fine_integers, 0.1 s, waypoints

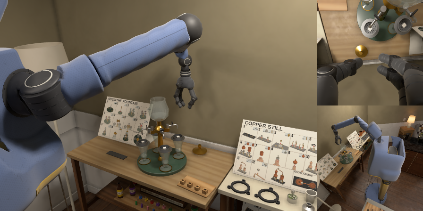R 901 -445 326, -1 1 -100, 37 93 0, 34, tips 0 -28 175, 15 28 177, -15 28 177. Base. Camera -539 -864 891, 87 36 -35, 36 -93 -6
90103,-44517,32628,-5808,-30716,-61,3377,0,-2815,17546,1517,2830,17723,-1517,2792,17715,0,0,0

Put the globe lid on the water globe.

91075,-47043,26828,-6897,-30596,-9,2009,0,-1815,17347,1517,1930,17623,-1517,1992,17615,4,-1,-6
